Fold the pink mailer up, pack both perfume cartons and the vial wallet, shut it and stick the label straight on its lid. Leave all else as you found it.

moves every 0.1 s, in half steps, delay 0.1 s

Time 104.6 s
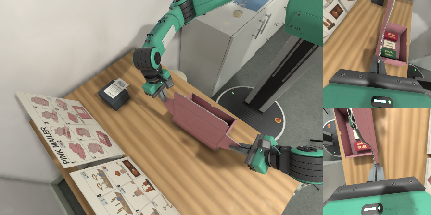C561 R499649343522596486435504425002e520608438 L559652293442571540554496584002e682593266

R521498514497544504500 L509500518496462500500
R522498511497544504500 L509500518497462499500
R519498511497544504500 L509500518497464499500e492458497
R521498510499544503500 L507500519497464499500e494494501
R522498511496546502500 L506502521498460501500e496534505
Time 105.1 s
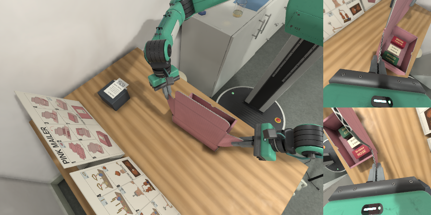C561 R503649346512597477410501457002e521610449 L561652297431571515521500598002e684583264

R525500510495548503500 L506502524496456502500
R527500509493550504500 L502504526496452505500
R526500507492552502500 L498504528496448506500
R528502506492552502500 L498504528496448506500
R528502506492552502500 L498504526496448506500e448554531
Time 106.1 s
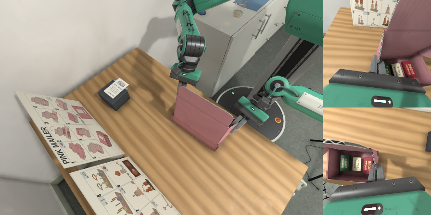C561 R516651349479592468414498550002e525618458 L560653309442560445432502573002e663615280

R525510505480534506500e513518516 L502510521490466516500
R522514509477524512500 L506514521485476519500
R522518511474514515500 L509516518479486520500
R518520513473506518500 L512518514477494521500
R516520514476500519500 L513520512476498519500
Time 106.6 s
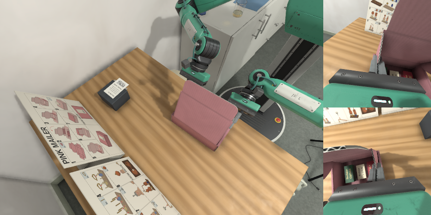C561 R520656351461580454425502567002e530623468 L561657314445539426419498559002e656623290

R516522514476498519500 L514520513474498520500e491518518
R514520513476500519500 L512520514476498519500e489516519
R512512510484500513500 L509512509484500513500
L505504504
hold
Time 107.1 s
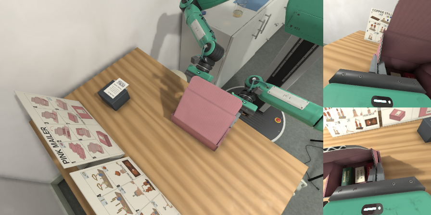C561 R523660354451565442425503566002e535626478 L563661316442519421419497559002e655626293

L503500501
hold
R503496501500498500516
hold
hold
hold
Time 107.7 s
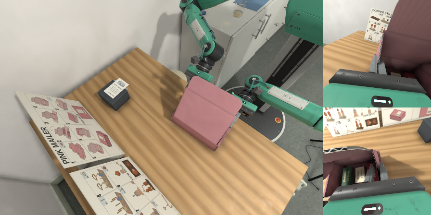C561 R523660354452565442424503565018e535626478 L563661316442519421419497559002e655626293

R504496503
R515474526
R525448553
R505440563503496501500
R476448559507490501505
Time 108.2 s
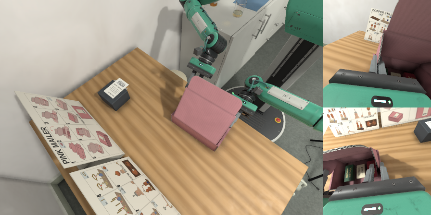C561 R525651363452566442424502565018e534617487 L563661316442519421419497559002e655626293

R470456533516474501500
R479458508526458502506
R487460488534448505500
R490462480537444506506
R494462479539440505500
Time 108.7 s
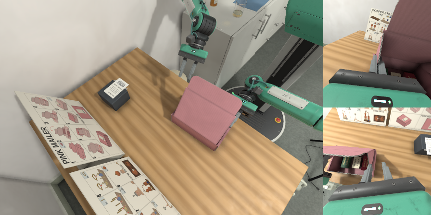C561 R519641365472579445406488531035e528602488 L563661316442519421419498559002e655626293

R496462479539438505505
R496462479538438503500
R494462480539440505506
R493460481537440506500
R493462481537440506505
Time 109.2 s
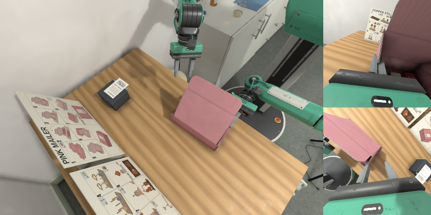C561 R516631360495594467406484470046e521600469 L563661316442519421419498559002e655626293

R495464482537442506500
R498466479534444505504
R507472474531452504500e487472412
R518482469527460504500e489458420
R539496458518472504500e493460429
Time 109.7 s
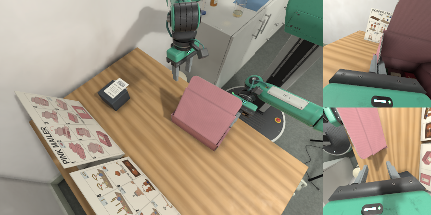C561 R517623353501600496432497426055e516593445 L563661316442519421419498559002e655626293

R560512449508486503500e499472436
R568526448503494501500e504496442
R566534453500498500505e509516446
R551540476e508524471
R533542508500502500503
